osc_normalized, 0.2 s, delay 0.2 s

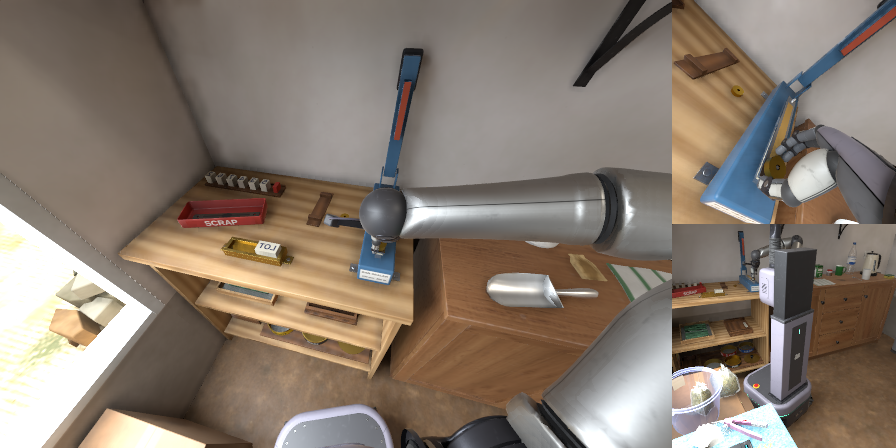R 432 -147 897, 0 0 -100, 83 -56 0, 34, tips 17 17 104, 20 63 105, 5 64 105, -9 35 50. Base. Head -7 46. Camera 130 -11 1283, 69 -8 -72, -12 -99 0

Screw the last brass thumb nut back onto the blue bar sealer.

[-0.002, -0.002, 0.028, 0.000, 0.000, 0.000, -0.03, 0.000, 0.000, 0.000, -0.001, 0.007, 0.003, 0.001, 0.015, 0.000, -0.002, -0.001, 0.006, 0.000, 0.000, 0.000, 0.000, 0.000]
